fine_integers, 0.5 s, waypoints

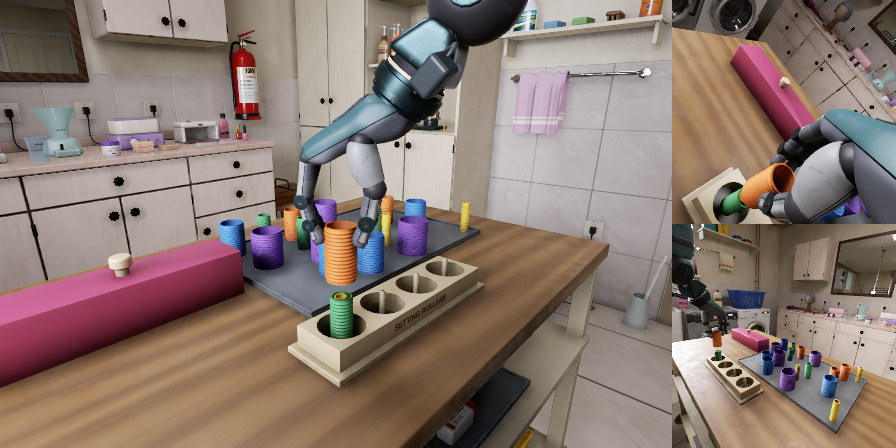R 428 161 142, 0 0 -100, 93 36 0, 27, tips 15 25 124, 24 67 125, 6 69 126. Camera 138 417 274, 72 -62 -30, -66 -75 -2
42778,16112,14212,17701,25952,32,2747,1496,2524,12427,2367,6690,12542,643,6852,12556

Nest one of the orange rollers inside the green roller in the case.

42783,16288,11124,17478,26065,10,1318,1594,3348,12299,2309,6306,12455,633,6370,12456
